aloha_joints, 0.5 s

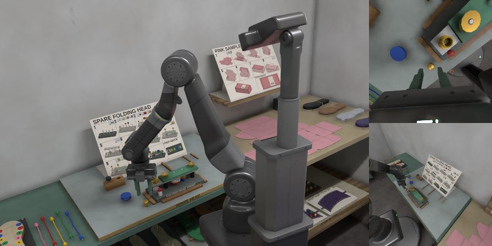R joints -54 33 106 -1 41 81, 348 280 884, 1 -1 -100, -44 -90 0, 36. Torso joints 440. Base. Camera -876 551 1699, 86 -33 -39, -38 -92 -7
[-0.942, 0.573, 1.842, -0.023, 0.722, 1.419, 0.33, 0.440, 0.000, 0.000, 0.000]

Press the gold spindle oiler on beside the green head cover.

[-0.938, 0.582, 1.840, -0.007, 0.718, 1.405, 0.33, 0.440, 0.000, 0.000, 0.000]
